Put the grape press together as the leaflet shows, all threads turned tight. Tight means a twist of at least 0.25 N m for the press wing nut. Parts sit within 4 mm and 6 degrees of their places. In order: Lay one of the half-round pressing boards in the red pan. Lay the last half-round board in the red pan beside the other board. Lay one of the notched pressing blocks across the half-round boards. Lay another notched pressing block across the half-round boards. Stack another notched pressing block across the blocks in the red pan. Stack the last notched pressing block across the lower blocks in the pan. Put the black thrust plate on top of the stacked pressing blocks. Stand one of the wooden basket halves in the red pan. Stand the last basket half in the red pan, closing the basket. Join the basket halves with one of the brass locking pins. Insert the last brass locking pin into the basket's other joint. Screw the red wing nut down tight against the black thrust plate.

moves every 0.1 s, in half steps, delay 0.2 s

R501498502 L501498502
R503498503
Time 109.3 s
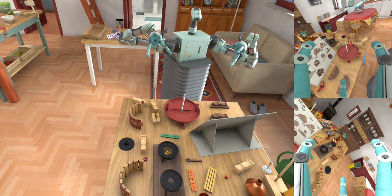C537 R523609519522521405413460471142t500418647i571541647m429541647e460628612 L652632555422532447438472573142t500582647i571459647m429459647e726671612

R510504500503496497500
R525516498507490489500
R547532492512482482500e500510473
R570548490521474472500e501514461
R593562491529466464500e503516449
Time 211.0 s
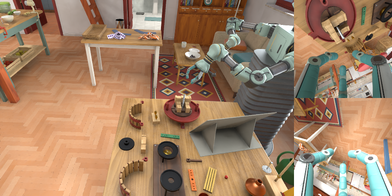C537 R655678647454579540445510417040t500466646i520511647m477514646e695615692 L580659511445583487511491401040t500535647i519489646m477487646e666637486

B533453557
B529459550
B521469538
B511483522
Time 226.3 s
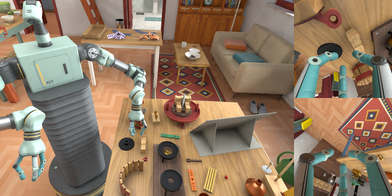C537 R391679348504580440598509518040t500466646i520511647m477514646e332615348 L491712440499592461600500496040t500535647i519489646m477487647e489664533

Lt500503500
hold
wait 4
L508482502
L518470502
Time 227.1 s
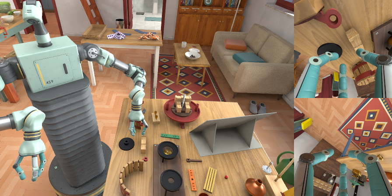C537 R391679348504580440598509518040t500466646i520511647m477514646e332615348 L491712440499592461600500496042t500545646i518490646m482489646e489664533

L536474502500502500500
L545488502
L541508501
L529518500
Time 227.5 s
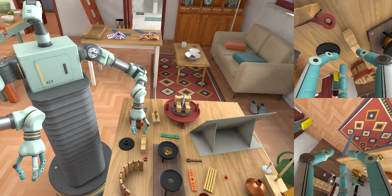C537 R391679348504580440598509518040t500466646i520511647m477514646e332615348 L494709440498592461600500496042t500545646i518490646m482489646e491661533

L514516501
L506510501
hold
hold
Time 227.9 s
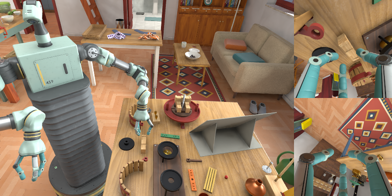C537 R392679348504580440598509518040t500466646i520511647m477514646e332615348 L499712440498592461600500495042t500545646i518490646m482489646e491661532

hold
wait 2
L497516497500498500500e488520491
L495534495500496500500e480532487
L497552493500494500500
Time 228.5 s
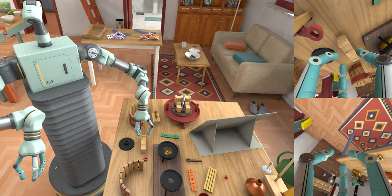C537 R392679348504580440598509518040t500466646i520511647m477514646e332615348 L499712440498592461600500495042t500545646i518490646m482489646e491661533

L500556492
L503552495
L505542497
L504526499
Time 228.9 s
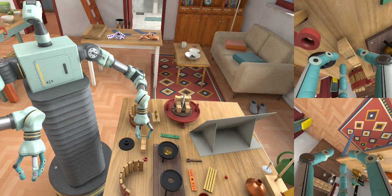C537 R391679348504580440598509518040t500466646i520511647m477514646e332615348 L499720439499592461600500498042t500545646i518490646m482489646e488666531

L502512500
hold
hold
hold
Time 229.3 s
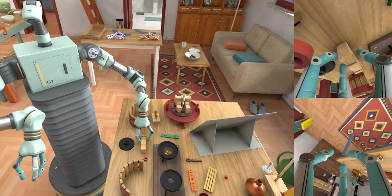C537 R391679348504580440598509518040t500466646i520511647m477514646e332615348 L500724438499592461600500498042t500545646i518490646m482489646e486669530

L498498501500498500500t500490500i494503500m506504500
Lt500494503
Lt500493503i494503500
Lt500493503
Lt500490501
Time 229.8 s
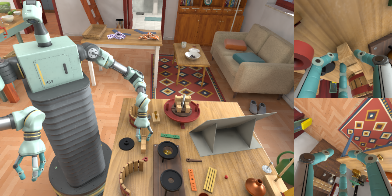C537 R391679348504580440598509518040t500466646i520511647m477514646e332615348 L500725438499592461600500499031t500538648i514492646m487492647e486669530

Lt500488500
Lt500487499i499501500m501501500
Lt500486498i499503500m502503499
Lt500484497i499507499m502506498
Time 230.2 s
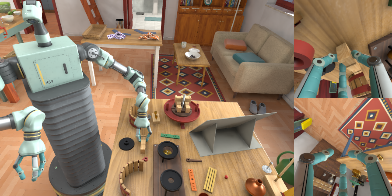C537 R391679348504580440598509518040t500466646i520511647m477514646e332615348 L500725438499592461600500499025t500531651i512491647m488491647e486669530

Li499510498m503510497
Li498513497m503513497
Li497514496m504514496
hold
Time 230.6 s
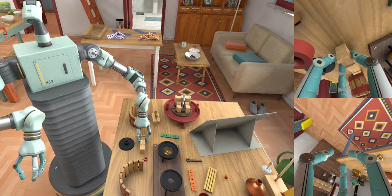C537 R391679348504580440598509518040t500466646i520511647m477514646e332615348 L500724438499592461600500499024t500529652i512490648m488490647e486669530

hold
L501478502
L507456506500498500500
L517432514502490500500
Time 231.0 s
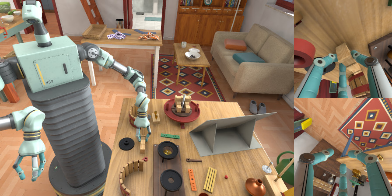C537 R391679348504580440598509518040t500466646i520511647m477514646e332615348 L500724438499592461600500499023t500530652i512492647m488492647e486669530

L527420525504480501500e530454513
L538418538507468504500
L550418549509458504500
L566420560509446504500
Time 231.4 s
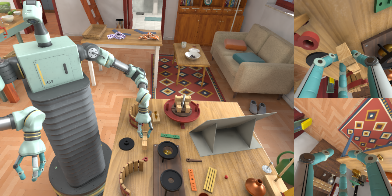C537 R392679348504580440598509518040t500466646i520511647m477514646e332615348 L503715441501593462600501505023t500531652i512493647m488493647e489664532

L578422569511438505500
L588426580512430503500
L595430586510426502500e522422536
L599436589508422500500
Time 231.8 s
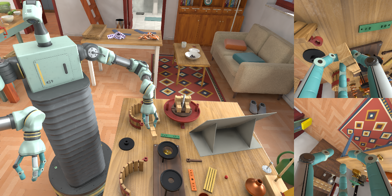C537 R392679348504580440598509518040t500466646i520511647m477514646e332615348 L513704450509595469595502532023t500531652i512493647m488493647e494653537

L600444591507422497500
L602450591505420495500
L602456591503422495500
L602462591502422492500
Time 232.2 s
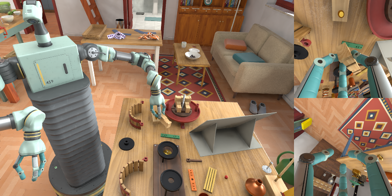C537 R392679348504580440598509518040t500466646i520511647m477514646e332615348 L529695464519596479574500567023t500531652i512493647m488493647e497641543

L600468591500424490500
L597476588498426489500
L591484585497430487500
L585494577495438487500
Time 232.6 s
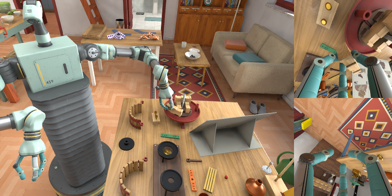C537 R392679348504580440598509518040t500466646i520511647m477514646e332615348 L545690478529595490540497591023t500531652i512493647m488493647e498631547

L574504569495448487500e498508501
L559514555496464491500
L542518541497478493500
L523514526
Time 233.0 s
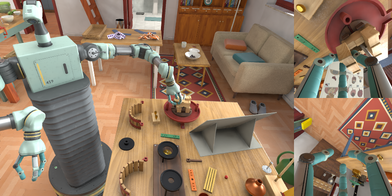C537 R392679348504580440598509518040t500466646i520511647m477514646e332615348 L558689490537593499509498600023t500531652i512493647m488493647e498627549

L509508514500496498500
hold
hold
hold
